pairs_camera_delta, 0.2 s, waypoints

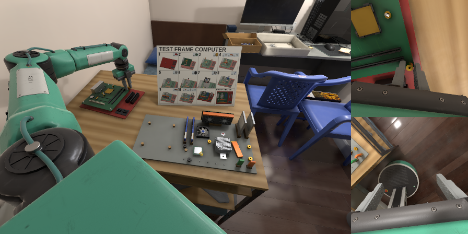R 430 152 262, 0 68 73, 77 47 -44, 110. L -279 -179 896, 0 68 73, 67 -54 51, 18. Base. Head 40 47. Camera 580, 0 -68 -73

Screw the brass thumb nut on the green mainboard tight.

R: position x=+0 y=+0 z=+0 rotation rx=+0.1 ry=+0.0 rz=+0.0 | L: position x=+0 y=+0 z=+0 rotation rx=-0.1 ry=-19.0 rz=-20.6 | base forward=+0 left=+0 turn_left=+0.0
